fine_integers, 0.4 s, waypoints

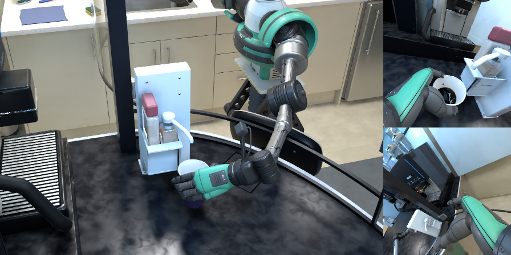R 437 -50 459, -8 93 -36, 98 2 -18, 96, tips 15 -12 123, 21 106 124, 4 106 125, -13 107 122, -28 104 102. L 462 616 110, 15 -75 -64, -98 -20 1, 73, tips 15 -7 125, 21 -100 126, 4 -89 126, -13 -91 122, -28 -93 107. Camera 722 1474 902, -23 -78 -58, -96 27 1
43658,-5028,45934,-15129,-13629,-8446,9600,1492,-1201,12307,2112,10563,12425,393,10631,12533,-1256,10666,12163,-2813,10435,10223,46244,61569,11049,18892,-15419,8792,7286,1488,-659,12466,2084,-9991,12610,362,-8900,12570,-1251,-9134,12182,-2751,-9329,10733

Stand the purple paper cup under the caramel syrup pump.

43686,-5114,45917,-15128,-13626,-8450,9600,1492,-1200,12307,2112,10562,12425,393,10631,12533,-1256,10666,12164,-2813,10435,10224,45905,59252,8880,17780,-16349,8249,5828,1601,-1619,12465,2121,-9734,12703,389,-8592,12549,-1255,-9157,12183,-2746,-9393,10730
